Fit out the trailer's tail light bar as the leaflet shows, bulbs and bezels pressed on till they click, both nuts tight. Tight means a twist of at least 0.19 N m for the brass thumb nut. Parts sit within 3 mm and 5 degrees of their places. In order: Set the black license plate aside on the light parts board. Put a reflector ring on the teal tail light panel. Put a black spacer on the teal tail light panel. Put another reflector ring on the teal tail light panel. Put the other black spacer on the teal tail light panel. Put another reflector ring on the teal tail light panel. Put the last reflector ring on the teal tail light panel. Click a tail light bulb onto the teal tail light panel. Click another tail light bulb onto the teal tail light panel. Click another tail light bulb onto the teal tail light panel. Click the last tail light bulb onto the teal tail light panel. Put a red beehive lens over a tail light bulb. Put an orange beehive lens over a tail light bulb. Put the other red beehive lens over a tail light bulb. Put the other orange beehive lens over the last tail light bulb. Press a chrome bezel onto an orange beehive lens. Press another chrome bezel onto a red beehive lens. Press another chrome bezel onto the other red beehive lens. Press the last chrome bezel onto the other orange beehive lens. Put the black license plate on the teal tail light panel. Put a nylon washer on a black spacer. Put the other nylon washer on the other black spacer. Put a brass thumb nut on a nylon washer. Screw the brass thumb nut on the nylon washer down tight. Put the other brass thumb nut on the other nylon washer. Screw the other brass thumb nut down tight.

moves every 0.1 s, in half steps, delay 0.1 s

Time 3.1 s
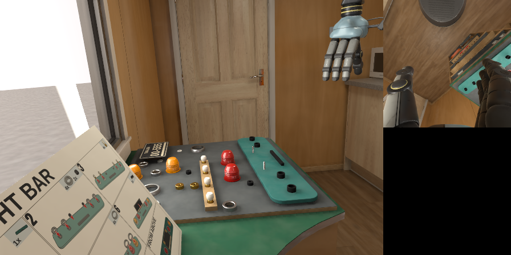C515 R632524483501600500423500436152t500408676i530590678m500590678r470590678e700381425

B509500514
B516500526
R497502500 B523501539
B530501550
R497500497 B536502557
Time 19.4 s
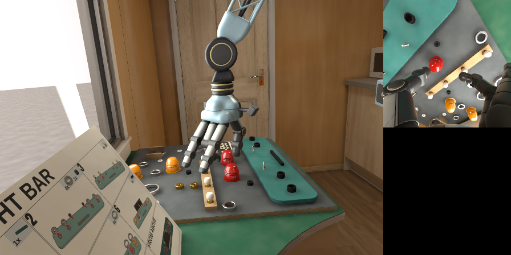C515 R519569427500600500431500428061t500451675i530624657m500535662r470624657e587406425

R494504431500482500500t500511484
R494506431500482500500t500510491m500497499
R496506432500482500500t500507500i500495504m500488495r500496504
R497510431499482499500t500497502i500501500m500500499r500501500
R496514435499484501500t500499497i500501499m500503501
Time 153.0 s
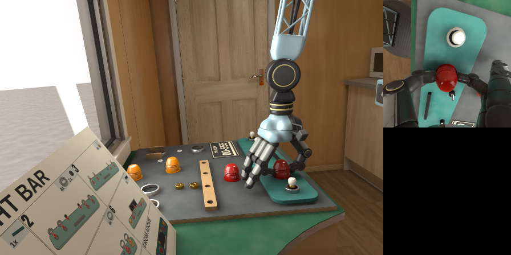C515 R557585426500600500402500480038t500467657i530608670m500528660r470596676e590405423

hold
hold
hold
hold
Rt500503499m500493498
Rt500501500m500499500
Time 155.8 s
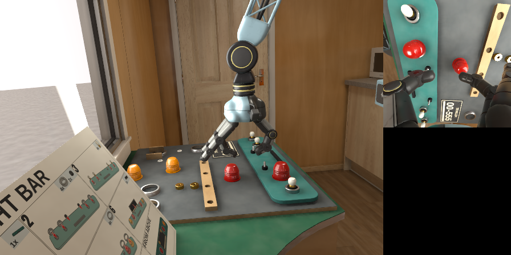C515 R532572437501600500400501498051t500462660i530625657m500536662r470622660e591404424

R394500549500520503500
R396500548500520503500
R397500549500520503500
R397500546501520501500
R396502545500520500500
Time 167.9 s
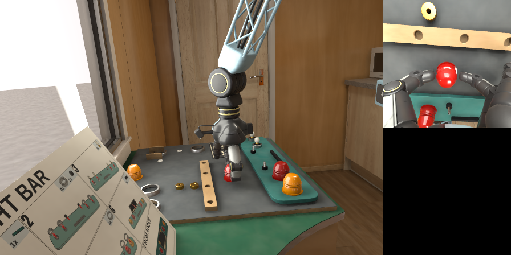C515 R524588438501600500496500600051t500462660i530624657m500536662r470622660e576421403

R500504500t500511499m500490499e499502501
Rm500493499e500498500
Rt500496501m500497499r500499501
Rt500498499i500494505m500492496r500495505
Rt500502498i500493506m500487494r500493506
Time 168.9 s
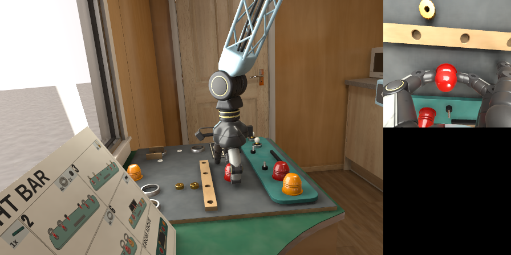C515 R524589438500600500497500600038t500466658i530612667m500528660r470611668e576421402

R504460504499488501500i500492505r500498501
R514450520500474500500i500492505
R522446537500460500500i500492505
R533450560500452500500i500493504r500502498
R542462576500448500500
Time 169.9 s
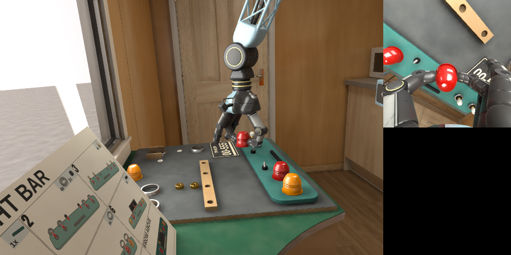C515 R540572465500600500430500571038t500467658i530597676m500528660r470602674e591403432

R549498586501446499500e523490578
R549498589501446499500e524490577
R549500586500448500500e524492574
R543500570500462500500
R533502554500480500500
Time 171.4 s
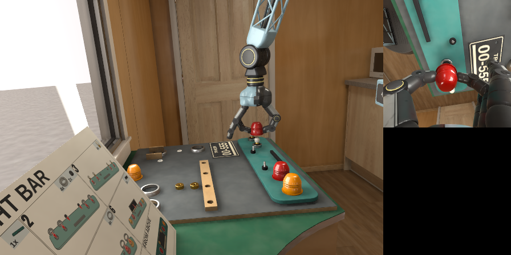C515 R556574493500600500403500525038t500467658i530597676m500528660r470602674e596403455

R500528497
R500536500
R500540500
R500536500
R500526500
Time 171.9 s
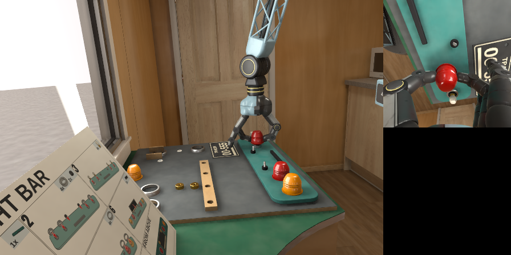C515 R556583492501600500403501525038t500467658i530597676m500528660r470602674e591407459

R500516500
R500510500
hold
hold
hold
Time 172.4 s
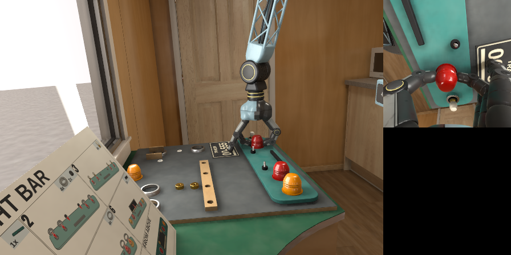C515 R556586492500600500403500525038t500467658i530597676m500528660r470602674e589410461

Rt500504499m500493498r500503498
Rt500499500m500499500r500501500
Rm500501500
hold
Rt500499500m500501500
Ri500502499m500501500
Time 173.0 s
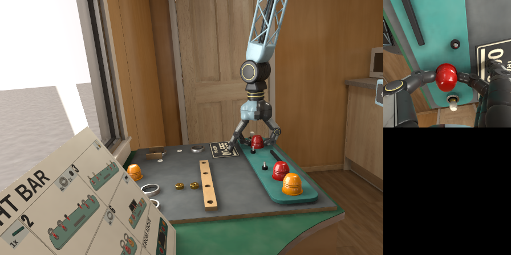C515 R556586492500600500403500525041t500465658i530597676m500530661r470602674e589410461

Rt500495503i500506497m500506500r500505497
Ri500516491m500508502r500513491
Rt500496503i500520487m500506502r500515489
Rt500499500i500517488m500502501r500510493
Rt500501500i500510492r500511491
Ri500509492r500508493
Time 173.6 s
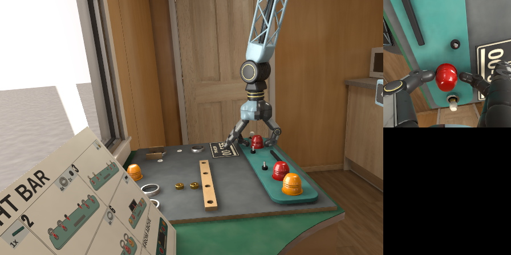C515 R556586492500600500403500525053t500461661i530615665m500537663r470616665e589410461

R500496500i500505496r500506495
R500488500t500500499i500505496
R500472500i500505496
R501452499r500504497
R486444494500490500500
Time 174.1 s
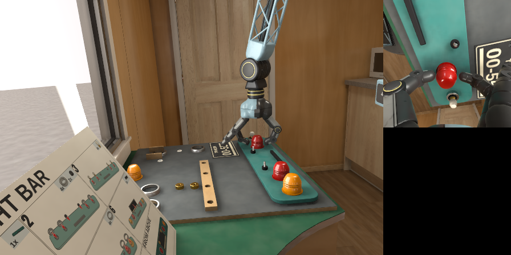C515 R556582492500600500403500525051t500462660i530623658m500536662r470623659e592406458

R458450485500476500500
R428464475500462500500r500501499
R410482467500454500500
R402492464500450500500
R397498463500448500500
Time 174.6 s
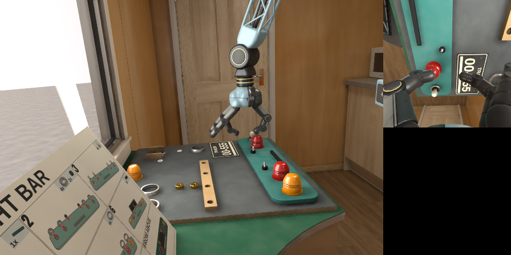C515 R543573487500600500400500500051t500462660i530625657m500536662r470625657e593404453

R397500463500448500500
R397500463500450500500
R397500463500450503500e461534494
R397500463500450503500
R399500461500448503500
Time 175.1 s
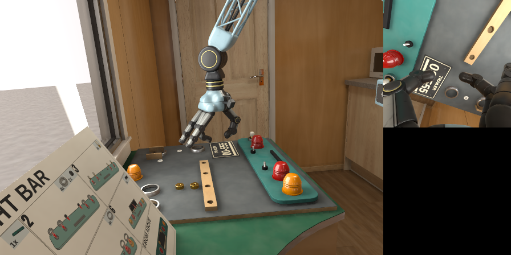C515 R513573476500600500413500450052t500462660i530625657m500536662r470625657e581414451

R399500464500448500500
R399500464500450500500
R397500463500450503500
R397500463500450503500
R399498464500450503500
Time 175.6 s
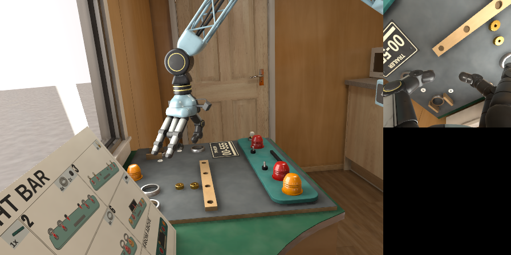C515 R489573467501600500442501418052t500462660i530625657m500536662r470625657e572424452

R397500463500450503500
R399500461500448503500
R399504461499448501500
R399508464499450501500
R410514470500460503500
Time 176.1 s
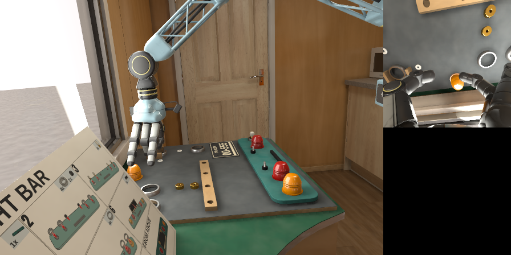C515 R459573456501600500491500400052t500462660i530625657m500536662r470625657e557447452

R430518476501474501500
R456522484500486503500
R482522493
R497516500
hold
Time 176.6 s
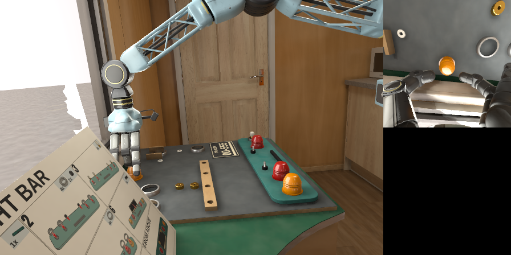C515 R446578452501600500509500400052t500462660i530625657m500536662r470625657e551460451

R500502500
hold
hold
hold
R501510499500510500500
R501520499500520500500
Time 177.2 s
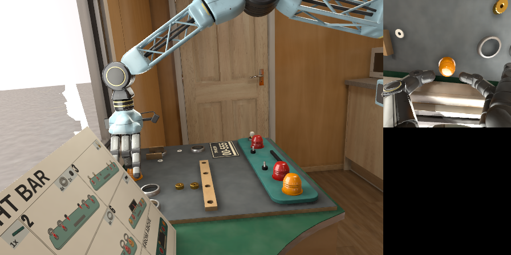C515 R446579452500600500509500400052t500462660i530625657m500536662r470625657e551460451

R501534499500518500500
R501540499500512500500
R500540500
R500530500t500502498m500498498
R500518500t500506498m500494498
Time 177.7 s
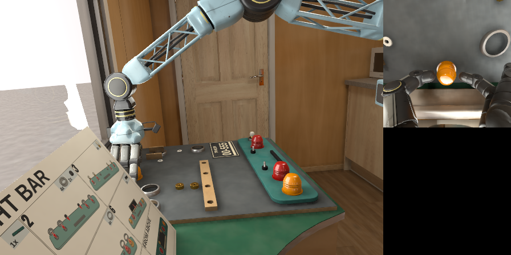C515 R446587451500600500496500400052t500462660i530625657m500536662r470625657e549464450

R503512500t500509498m500491498
Rt500511499m500489499
Rm500494500
Rt500497501i500498501m500496498r500498501
Rt500499499i500494505m500491495r500493506
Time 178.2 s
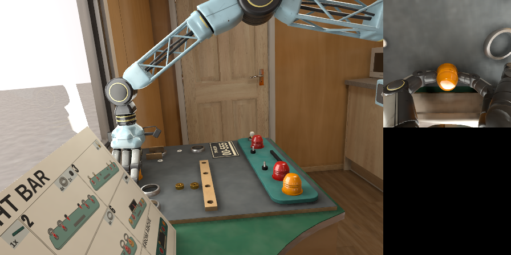C515 R446590451500600500496500400039t500469659i530625657m500531661r470625657e549466450

Rt500502498i500493506m500487493r500493506
Ri500492506m500489495r500492506
Rt500508496i500492506m500488497r500492506
R500494500i500492506r500492506
R500484500i500492505r500492505
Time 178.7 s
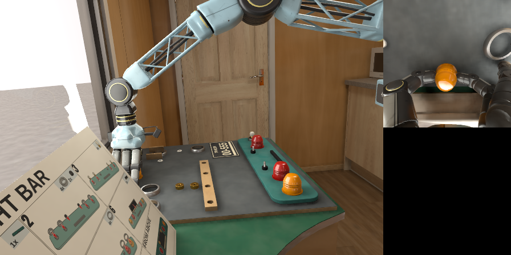C515 R447590451500600500496500400038t500466658i530615664m500527659r470615664e549466450

R500468500i500492505r500492505
R506458500i500492505r500492505
R524448502t500507498i500492505r500492505
R545446504500502500500i500492505r500492504e531424498
R561446517500514500500i500493504r500493503
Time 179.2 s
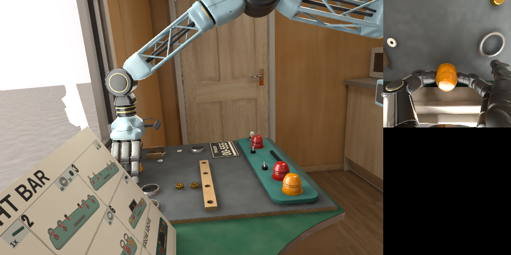C515 R448582451500600500496500400038t500467657i530604672m500528660r470603672e551458450

R569454531501528499500
R578468547500536497500i500498501r500496502
R588484554499536499500
R594494554499538499500
R595498556499538499500
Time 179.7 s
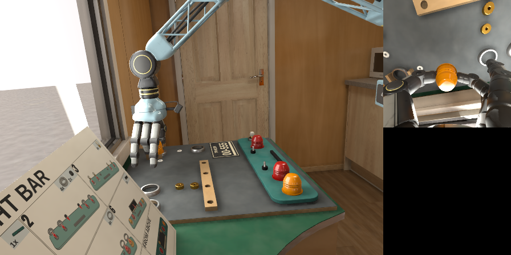C515 R470572462499600500470500405038t500467657i530597676m500528660r470595676e566433453

R594498554500538497500
R595498556500538497500
R595500556499538499500
R595500556499538499500
R594500557500538497500
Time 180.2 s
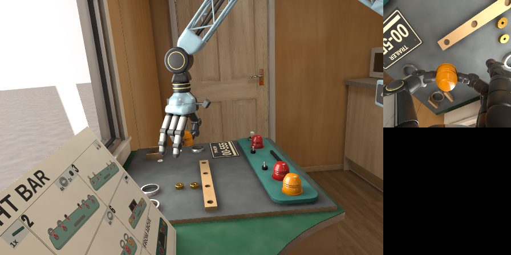C515 R495572477499600500438499421038t500467657i530597676m500528660r470594677e577420458

R594500554500536497500
R595500556501536499500
R597498557500538500500
R595500556499538499500
R595500556500538497500
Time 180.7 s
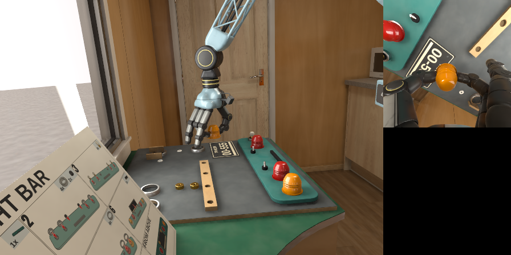C515 R518572490499600500417499444038t500467657i530597676m500528660r470594677e586413461

R594500557500538497500e532476511
R594500554500538500500e532478513
R595500556500538500500
R594500554500534497500
R577500545500526497500
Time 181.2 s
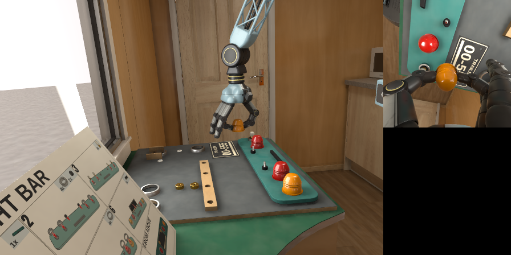C515 R543572505499600500403499477038t500467657i530597676m500528660r470594677e595406465

R557500534501516499500
R534508518
R513512507
R501510501
hold
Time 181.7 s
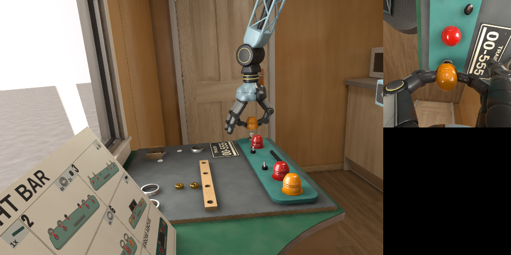C515 R556573512500600500401500490038t500467657i530597676m500528660r470594677e600405470

hold
R499500499
hold
hold
hold
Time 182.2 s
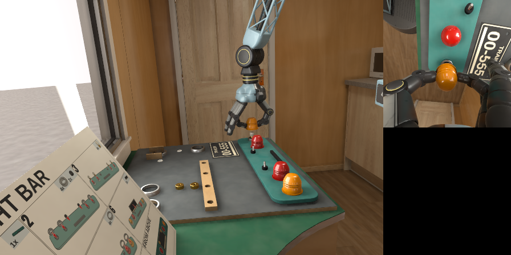C515 R556573512500600500401500490038t500467657i530597676m500528660r470594677e599405470

R500506500
R500514500
R499522499
R499528499
R499536499
R500540500499500501500
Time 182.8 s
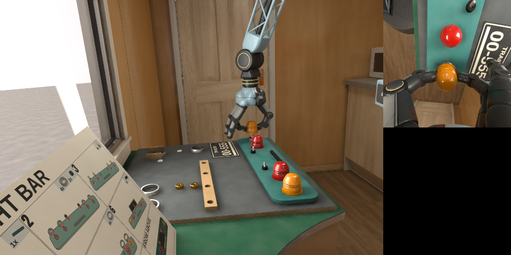C515 R555578512500600500401500490038t500467657i530597676m500528660r470594677e597408471

R500534503
R501526501
R500516500
R499510499
R500504500
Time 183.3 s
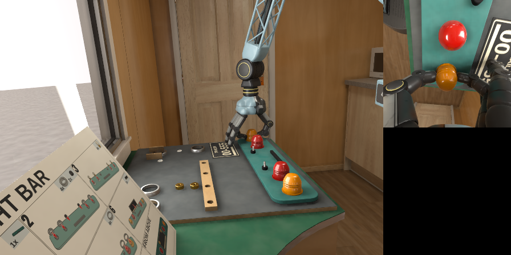C515 R555586512500600500401500490038t500467657i530597676m500528660r470594677e593413476

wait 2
Rt500503499m500493498
Rt500501500m500499500
Rt500499500m500501500
hold
Rt500499500m500501500
Rt500499500m500501500
Rt500495503i500502499m500505500r500502499
Rt500494504i500514492m500508503r500516492
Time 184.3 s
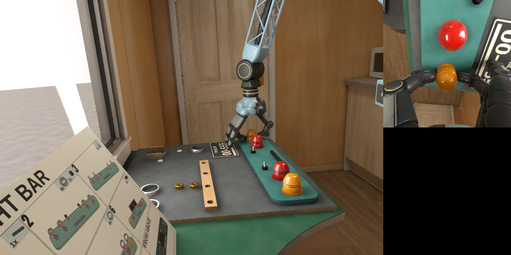C515 R555586512500600500401500490043t500464658i530597676m500531660r470594677e593413476

Rt500495503i500520487m500506502r500517491
Rt500499501i500520486m500503502r500516490
R500498500i500514490r500514490
Ri500509493m500499500r500514489
R501492499t500501499i500505496m500499500
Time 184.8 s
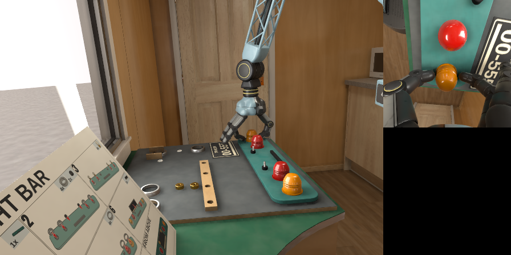C515 R555586512500600500401500490053t500461661i530621660m500537663r470616664e593413476

R501484499i500502498r500506495
R500470500i500503497
R500452500
R484440498500512500500
R461442494500530500500i500504496
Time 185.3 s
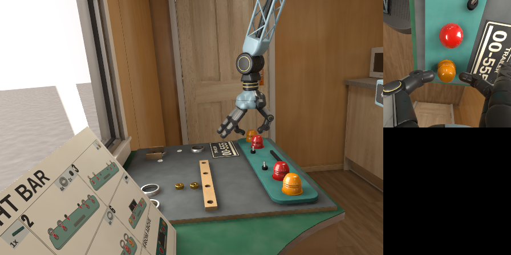C515 R555578512500600500400500490051t500462660i530622660m500536663r470625657e596409473

R429456493499546499500t500498504m500503505
R408474491499556499500
R400486491499560499500m500503504e437530446
R397494488500560500500
R396498490500558500500
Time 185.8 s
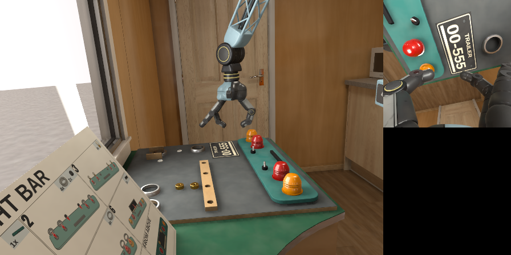C515 R534570510500600499407500536057t500460664i530622659m500539667r470625657e589410461

R397502491500558500500
R397506491501558501500
R397512488501558501500t500499501
R410518490500550503500t500499501
R431526494500534503500t500499501
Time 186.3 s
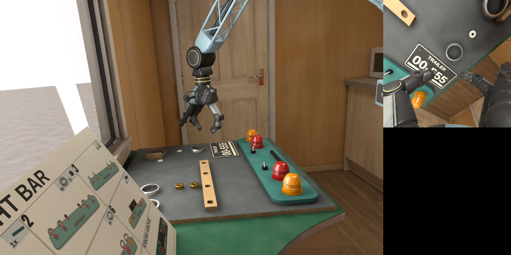C515 R505572507501600500442501582057t500459665i530622659m500540668r470625657e570426449

R458528499501516501500
R482524498
R497516500
R501508501500500503500
hold
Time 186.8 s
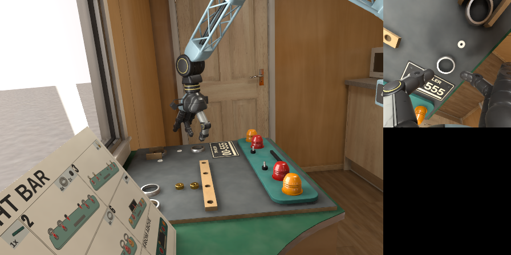C515 R499577507500600500448500586058t500459665i530622659m500540668r470625657e565432448

hold
R501498499500500500500
hold
R500500500
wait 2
R501510499
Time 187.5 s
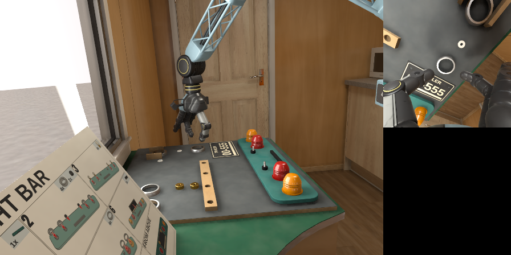C515 R499577506500600500448500586058t500459665i530622659m500540668r470625657e565432448

R501522499
R503536500
R503542500
R501540499
R500532500t500502497i500503497m500498497
